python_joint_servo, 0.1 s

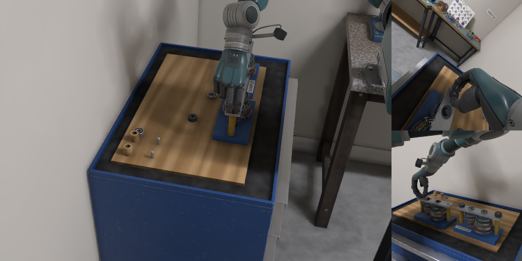R joints 102 50 -119 116 114 -36 -42, 421 -47 124, 0 1 -100, 0 100 1, 19, tips 14 30 124, 24 64 125, 6 65 125, -10 40 58, -22 41 53. Torso joints 858. Base. Camera 334 950 831, 14 -77 -62, -98 -21 3
arm.servo_j([1.774, 0.865, -2.082, 2.028, 1.983, -0.632, -0.725])
arm.gripper.move(0.019)
arm.move_thumb(0.014, 0.030, 0.124)
arm.move_index(0.024, 0.064, 0.125)
arm.move_middle(0.006, 0.065, 0.125)
arm.move_ring(-0.010, 0.040, 0.058)
arm.move_little(-0.022, 0.041, 0.053)
torso.move(0.858)
base.move(0.000, 0.000, 0.000)

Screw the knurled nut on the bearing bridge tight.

arm.servo_j([1.881, 0.854, -2.241, 2.108, 1.753, -0.448, -0.333])
arm.gripper.move(0.004)
arm.move_thumb(0.018, 0.043, 0.121)
arm.move_index(0.023, 0.059, 0.124)
arm.move_middle(0.006, 0.060, 0.123)
arm.move_ring(-0.010, 0.041, 0.057)
arm.move_little(-0.021, 0.041, 0.052)
torso.move(0.862)
